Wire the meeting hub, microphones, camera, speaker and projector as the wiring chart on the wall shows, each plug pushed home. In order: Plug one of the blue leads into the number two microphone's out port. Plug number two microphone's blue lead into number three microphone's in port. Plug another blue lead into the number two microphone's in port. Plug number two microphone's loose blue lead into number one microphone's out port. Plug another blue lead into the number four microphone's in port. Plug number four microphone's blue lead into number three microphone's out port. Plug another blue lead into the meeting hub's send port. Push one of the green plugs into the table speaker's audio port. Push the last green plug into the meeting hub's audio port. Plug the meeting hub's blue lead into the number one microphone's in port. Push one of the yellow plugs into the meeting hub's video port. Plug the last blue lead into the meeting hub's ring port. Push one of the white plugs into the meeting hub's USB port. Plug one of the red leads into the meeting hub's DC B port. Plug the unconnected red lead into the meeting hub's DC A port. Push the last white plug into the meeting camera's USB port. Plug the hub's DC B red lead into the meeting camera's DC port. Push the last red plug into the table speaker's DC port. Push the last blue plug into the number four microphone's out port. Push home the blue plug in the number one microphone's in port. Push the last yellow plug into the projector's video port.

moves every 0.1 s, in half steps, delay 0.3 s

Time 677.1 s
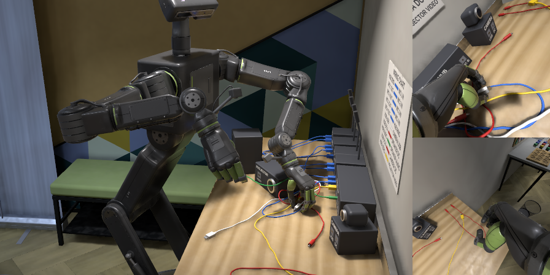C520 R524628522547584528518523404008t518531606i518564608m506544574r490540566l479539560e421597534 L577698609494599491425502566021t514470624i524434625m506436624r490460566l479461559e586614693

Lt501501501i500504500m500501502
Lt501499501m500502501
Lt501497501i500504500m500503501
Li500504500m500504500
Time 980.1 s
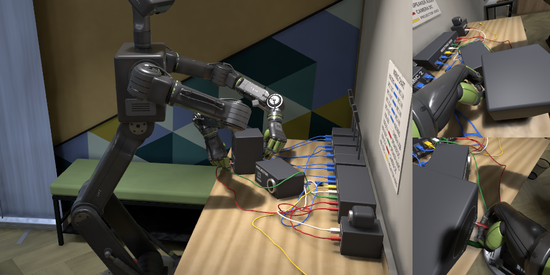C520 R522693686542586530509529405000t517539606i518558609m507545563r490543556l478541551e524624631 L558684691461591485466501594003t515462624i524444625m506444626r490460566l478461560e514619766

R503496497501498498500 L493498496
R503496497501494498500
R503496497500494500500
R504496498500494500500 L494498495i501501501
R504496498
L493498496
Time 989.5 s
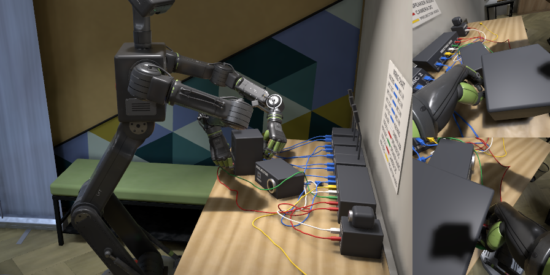C520 R525692684534588532511530405000t513540605i518559608m507545562r490543556l478541551e525621626 L558684689462591485465500594003t515462624i524445625m506444626r490460566l478461560e515619765

R508500475t509528475 L490496478
R507498480 L489498482
R506498481 L488498484i502498501
hold
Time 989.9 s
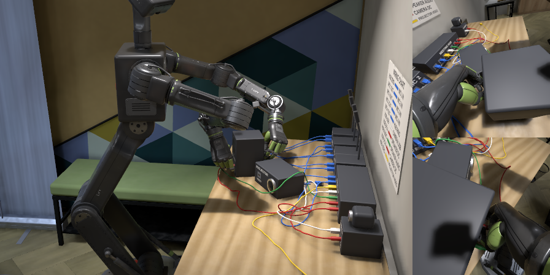C520 R525692681534588532511530405000t514540606i518559609m507545562r490543556l478541551e525620623 L558684685462591485465500594003t515462624i524444625m506444626r490460566l478461560e516619762

Li501499501
hold
hold
Li501501500
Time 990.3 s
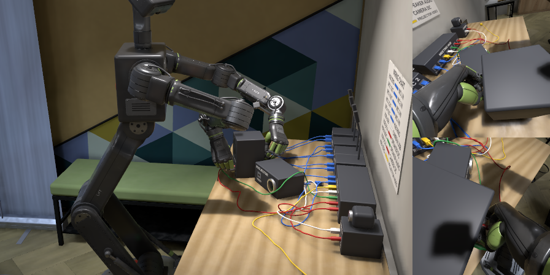C520 R525692679534588532511530405000t514540605i518559609m507545562r490543556l478541551e525620621 L559684683462591485465500594004t515462624i524443625m506444626r490460566l478461560e516619760

Li501502500
L485498495
Li501503499
Rt507522482i507472480 Li501504499
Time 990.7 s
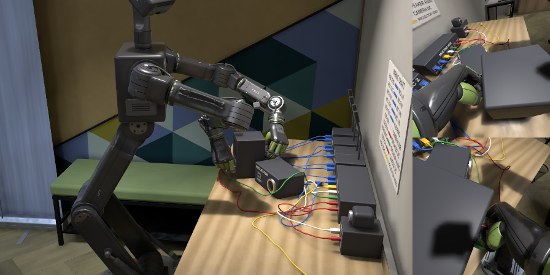C520 R526692678535588532511530405000t514540605i518559609m507545562r490543556l478541551e525620621 L559684683462591485465500594004t515462624i524441626m506444626r490460566l478461560e517619760

R501498498498504499500t502509495i502489495 L490498496i501505498
R500498500498510499500t500499500i500501500 L494498498
R499500502501510498500t500497500i500504500 L497496497i500506498
R499500502500508500500t500496500i499506500 L497496500i499506498m500499500
R497500500500504500500t502492500i499505499m500499505r500498503l500499502 Li499505498
Rt503493501i499502499m500499506r500499503l500498505 L496498499
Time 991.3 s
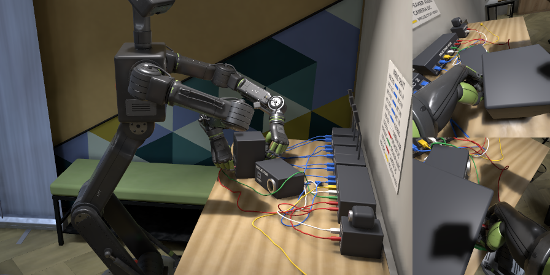C520 R526692677536588530507529405000t514538606i518559609m507545562r490543556l478541551e525620621 L559684683461591485465500594004t515462624i525442626m506445625r490460566l478461560e517619760

Rt503496501i500499499m500501507r500498507l500499504
R496498499t502500501m500500506r500500504
R489498498i500498500m500500505r500500504l501500502
R477496496m499499504r500500502 Li499500500
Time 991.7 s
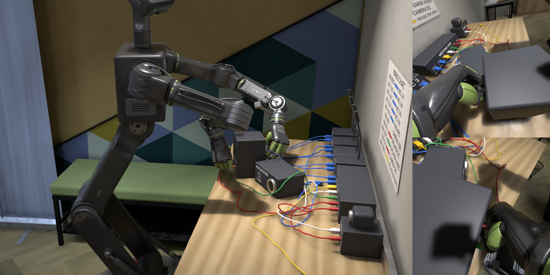C520 R526692678537588529504529405008t515531606i517565608m507544566r490542558l478540553e524621622 L559684683461591485466500594002t515462624i524447625m506444625r490460566l478461560e517619759

R470496498r500500502l500500502 Li500499500m501499500
R470496498r500500502l500500502 Li500498501
R471496496 Li500498501
R476496497r500499501 Li500497501
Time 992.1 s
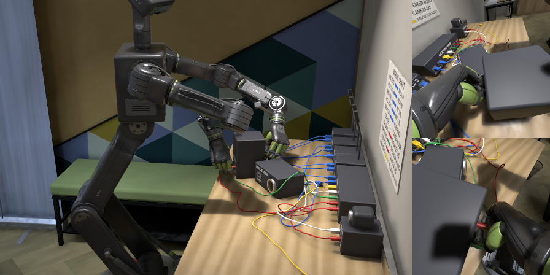C520 R524692677537588529504529405007t517531607i518563608m507544573r490541563l479540557e524622622 L559684683460591485466500594002t515462624i524447624m506444625r490460566l478461560e517620759

R484496500
R493498499r500499501l501499501
hold
Lm499500500
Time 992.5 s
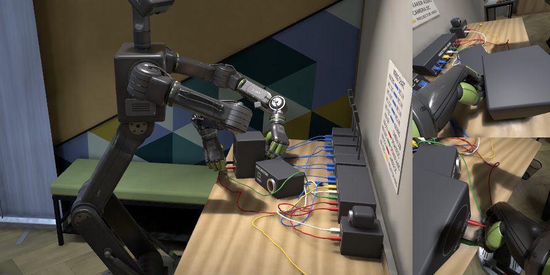C520 R518692677537588529504530405007t517531607i518563608m506543574r490541565l478540559e524623623 L559684683460591486466500594003t515462624i524445625m507444625r490460566l478461560e517620759

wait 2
R496488499 L509492505
R493476499 L518484510i500501500
R490468499 L517470517
R490464499e510470506 L510462525
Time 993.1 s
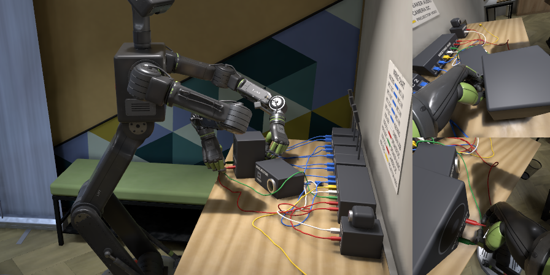C520 R517692677537588529504530405007t517531607i518563608m506543574r490540566l479539560e524624623 L559684683460591486466500594003t515462624i524444625m506445625r490460566l478461560e517620759

R490466499e513462509 L506462526
R492476501e509470511 L503470521
R493486499 L501482511
L500492503
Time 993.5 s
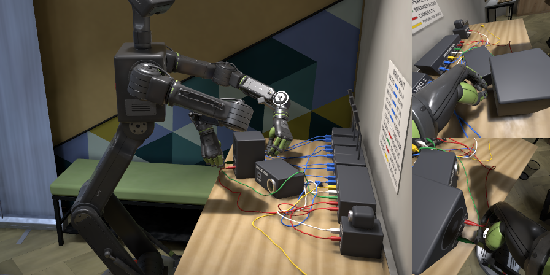C520 R516686676537588529504530405007t517531607i518563608m506543574r490540566l479539560e525620623 L563679686461591486466500594003t515462624i524445625m506444625r490460566l478461560e517617759

R498498499
hold
hold
hold
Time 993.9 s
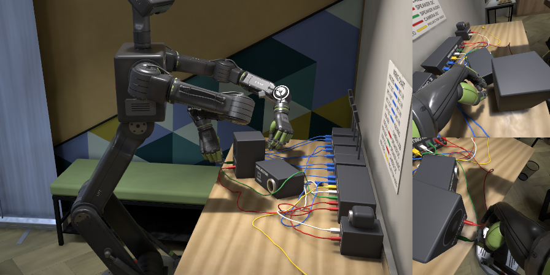C520 R515683677537588529504529405007t517531607i518563608m506543574r490540566l479539560e526616625 L564675689460591485466500594003t515462624i524445625m506444625r490460566l478461560e517615761

hold
hold
R497498500
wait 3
L501484508
L504472517
L506470521
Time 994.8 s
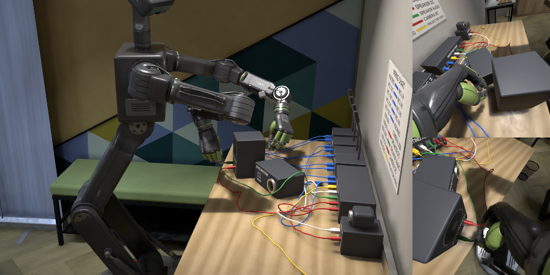C520 R515683677537588529504529405007t517531607i518563608m506543574r490540566l479539560e526616625 L564675689460591486466500594003t515462624i524445625m506444625r490460566l478461560e517615761

L503474515
L501482508
hold
hold
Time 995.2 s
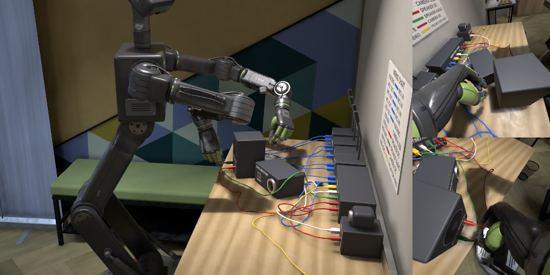C520 R515683677537588529504529405007t517531607i518563608m506543574r490540566l479539560e526616625 L565670693460591486466500594003t515462624i524445625m506444625r490460566l478461560e517613763

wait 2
L497498500
Li500499500
Lt499505502i500492502m500503498
Lt499520504i500476504m499512485
Lt500535502i496462501m499516466
Lt501539498i492463497m501509457
Lt501532495i493473495m501500466
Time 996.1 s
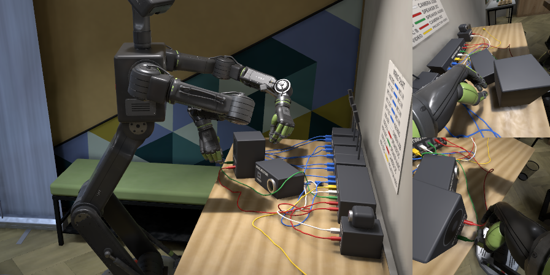C520 R515683677537588529504529405007t517531607i518563608m506543574r490540566l479539560e526616625 L565669693460591486466500594005t515463624i524443626m506445625r490460566l478461560e517612764

Lt500518496i495486496m501496483
hold
hold
hold
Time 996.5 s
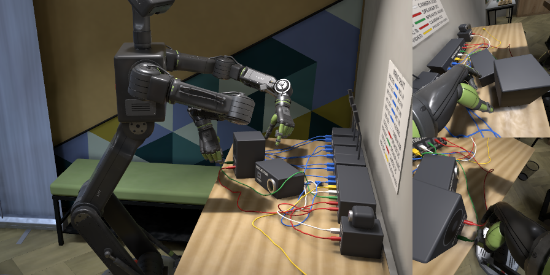C520 R515683677537588529504529405007t517531607i518563608m506543574r490540566l479539560e526616625 L565669693460591486466500594060t515504625i517400626m506459580r490460566l478461560e517612764

hold
Rt501497504i499504506
Rt500486514i497517515
Rt500471518i497533516
Rt499464512i499536508
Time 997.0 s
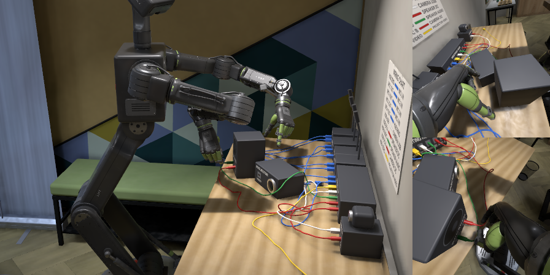C520 R515683677537588529504529405007t517531607i518563608m506543574r490540566l479539560e526616625 L565669693460591486466500594070t515512623i515397625m506456574r490460566l478461560e517612764

Rt499471503
Rt498484498i501510498
Rt498493498
hold
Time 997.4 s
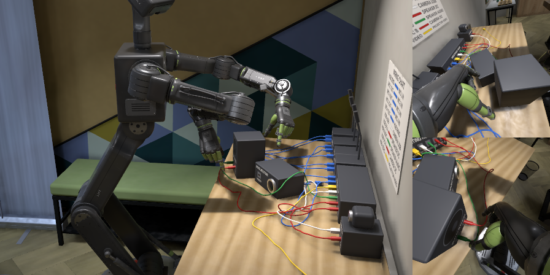C520 R515683677537588529504529405058t517498625i515601625m506543574r490540566l479539560e526616625 L565669693460591486466500594070t515512623i515397625m506456574r490460566l478461560e517612764

R498500496t499509501i500495501 L499496502501502498500t500495501i500506501
R499500483497500500500t500517502i500489502 L499490513504506495500t500489501i500512501
R500500463494498500500t500516501i500488501 L498480527509516492500t500485501i500511500
R504502435492498501500t500512500i500493499e506460463 L495472546512532489500t500487500
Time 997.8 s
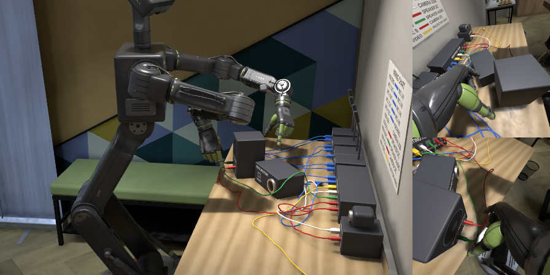C520 R515683677537588529504529405071t515488623i515605624m506543574r490540566l479539560e526616625 L565669693460591486466500594070t515512623i515397625m506456574r490460566l478461560e517612764

R507504413487498502500t500511499e505452449 L494466556513546491500t500488500i500507499
R507504400485498503500t500514500i500493499e497464434 L490466557512556492500t500487500i500511500
R507506395485496503500t500513500i500488500 L487470552511560494500t500487500i500512500
R508504390485496503500t500511500i500487500 L485472551508560494500t500489500i500512500
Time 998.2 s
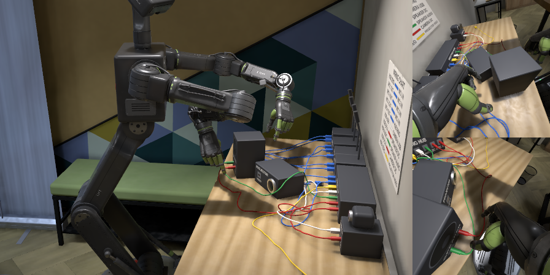C520 R516683666537590525505525403045t515507624i515590626m506544574r490540566l479539560e526613620 L565665701465594498483495598047t515496624i515411625m506456574r490460566l478461560e518608765

R506498392485498503500t500508500i500488500 L482476548507560495500t500491500i500512500
R505492393485498503500t500507500i500488500e467472410 L481478547505560497500t500492500i500512500
R506488392483498504500t500501499i500495499e458470411 L479478545505560497500t500491500i500505500
R508486393485498505500t502522493i503476493m501500498r500500498l500501498 L482478545505560497500t500497500i499505500
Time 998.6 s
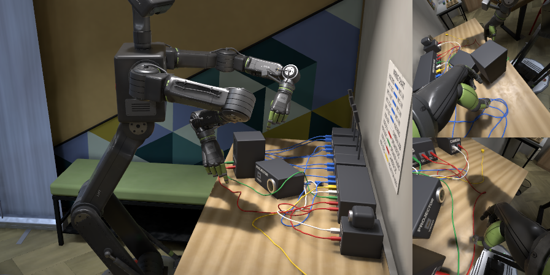C520 R517685643534593516507514401024t515522624i515578625m506543574r490540566l479539560e524606604 L564659714473595518525489596025t515481624i515425626m506456574r490460566l478461560e520603761

R509484394485498505500t500505499i500493499m501500500r500500499l500501500e438468407 L482480545505560497500t500496500i500503500
R508480396485498505500t502524492i503476492m500500498r500500498l500501498e418484400 L480480544505558497500t500497499i500505499
R508478396485498505500t499490503i498509503m500500502r500500501l500500501e399500399 L479480543505558497500t501489497i502511497m500500498r500499498l501500498e497470513
R508476396485498505500t501509497i501490497m500500499r500500499l500500499e387506407 L479482543505560497500t500499500i500499500m499500500r500499500l501500500e494464516
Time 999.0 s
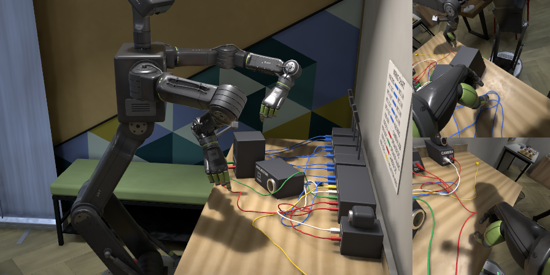C520 R519683620531595506509504400002t516535621i517560622m506543573r490540565l479539559e515599585 L561655724487594531564484576013t515473625i515434626m506456574r490460566l478461560e521599759

R507476395483498507500t499486504i498513504m500500502r500500501l500500501e381510421 L479484543503560497500i499497501e494454516
R507472397483498507500l500500501e385508437 L480482544503558497500m500500501r500500501e489442519
R507472397483498507500e390506453 L479482545503558497500e485446524
R509472402485498505500e405500466 L479484545503558497500e482466532
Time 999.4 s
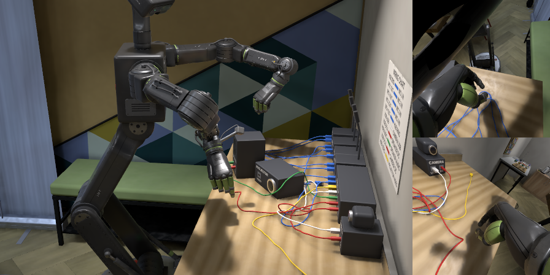C520 R521679597526597497511494401000t516539621i517555622m507543573r490540565l478540558e494597563 L558651733504593536589480540005t515468623i516439625m506456574r490459565l479461559e520593763

R507476413486498507500 L480484544503558497500i500499500e479482540
R504480437490498505500 L480484544503558497500e478490544
R503486460493498502500 L480484544503558497500e472486547
R502492483 L482484545503558497500e468480546
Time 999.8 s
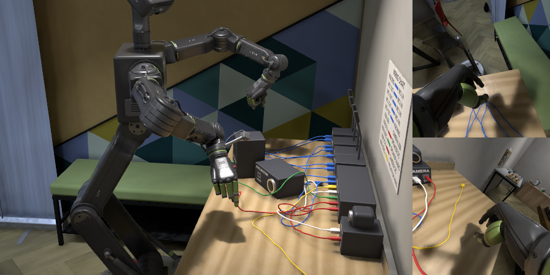C520 R522673574521597486512484402012t515527624i515566625m506543575r490540566l478539560e470598552 L555648742522592532597477498009t515471624i515437626m506456574r490459566l479461560e516582769

R498496496 L482484545503556497500
L480484544501556496500
R499496502 L479482545501558496500
L481482547501558496500
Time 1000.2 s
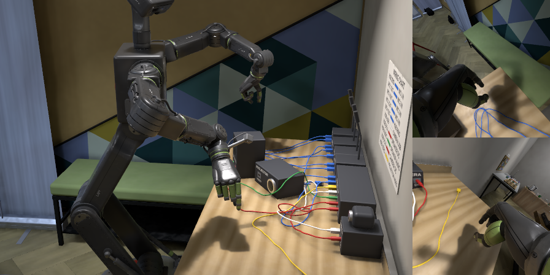C520 R523671567519597483514480403013t515527624i515566625m506543575r490540566l478539560e462598551 L552645751536591521587476457010t515471624i515436625m506456574r490459566l479461560e510578780

L481484547501558496500
L481484547501558496500
L481482547501558496500
L482482545501558496500e416510557
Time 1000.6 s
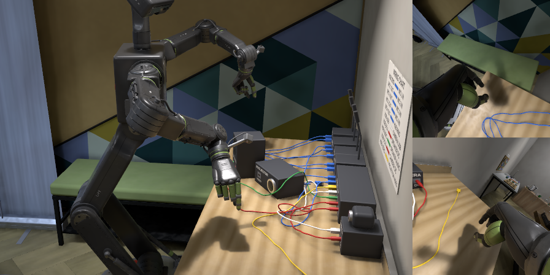C520 R523671566519597483514480403013t515527624i515566625m506543575r490540566l478539560e461598551 L548641759544590503560473424010t515471624i515436625m506456574r490459566l479461560e499576792

L482482545501558496500e408516555
L481480547501558496500
L481480547501558496500
L479480545500558494500
